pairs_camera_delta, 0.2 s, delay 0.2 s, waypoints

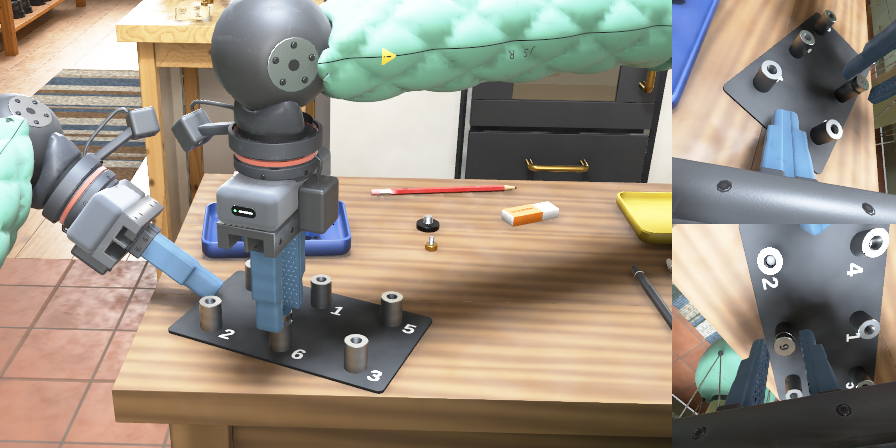R -46 65 702, -1 90 43, 36 -40 84, 29. L -117 55 779, 79 60 12, 3 16 -99, 0. Camera 1227, 1 -90 -43

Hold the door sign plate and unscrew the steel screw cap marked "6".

R: position x=+0 y=+0 z=+1 rotation rx=-0.5 ry=+46.9 rz=+22.8 | L: position x=+0 y=+4 z=+2 rotation rx=+0.4 ry=+0.3 rz=+0.6
